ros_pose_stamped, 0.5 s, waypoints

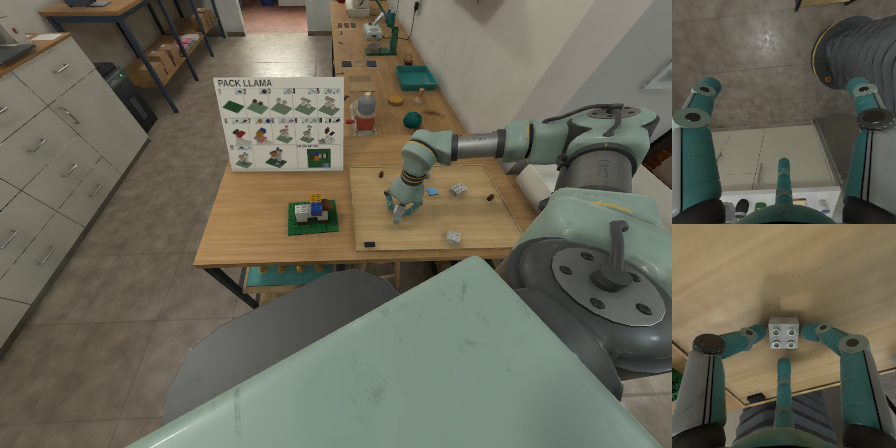R 379 -403 869, 0 0 -100, -98 -20 0, 47, tips 0 -32 146, 27 15 147, -27 16 146. L 291 448 1167, 0 0 -100, 0 -100 0, 142, tips 0 82 147, 71 -41 147, -71 -41 147. Base. Head -27 56. Camera 87 -32 1441, 50 -25 -83, -45 -89 0
right_pose: {position: {x: 0.3785, y: -0.4030, z: 0.8686}, orientation: {x: 0.775, y: -0.631, z: -0.002, w: 0.000}}
right_gripper: {position: 0.0470}
right_thumb: {thumb_x: 0.0000, thumb_y: -0.0318, thumb_z: 0.1462}
right_index: {index_x: 0.0272, index_y: 0.0154, index_z: 0.1466}
right_middle: {middle_x: -0.0271, middle_y: 0.0157, middle_z: 0.1464}
left_pose: {position: {x: 0.2907, y: 0.4482, z: 1.1667}, orientation: {x: 1.000, y: 0.000, z: -0.001, w: 0.001}}
left_gripper: {position: 0.1421}
left_thumb: {thumb_x: 0.0000, thumb_y: 0.0820, thumb_z: 0.1466}
left_index: {index_x: 0.0711, index_y: -0.0410, index_z: 0.1465}
left_middle: {middle_x: -0.0711, middle_y: -0.0410, middle_z: 0.1465}
base: {forward: 0.0000, left: 0.0000, turn_left: 0.000}
head: {pan: -0.468, tilt: 0.978}

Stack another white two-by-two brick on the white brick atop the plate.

right_pose: {position: {x: 0.3783, y: -0.4032, z: 0.8691}, orientation: {x: 0.775, y: -0.631, z: -0.002, w: 0.000}}
right_gripper: {position: 0.0078}
right_thumb: {thumb_x: 0.0000, thumb_y: -0.0080, thumb_z: 0.1383}
right_index: {index_x: -0.0007, index_y: -0.0007, index_z: 0.1339}
right_middle: {middle_x: 0.0005, middle_y: -0.0002, middle_z: 0.1340}
left_pose: {position: {x: 0.2908, y: 0.4483, z: 1.1666}, orientation: {x: 1.000, y: 0.000, z: -0.001, w: 0.001}}
base: {forward: 0.0000, left: -0.0001, turn_left: 0.000}
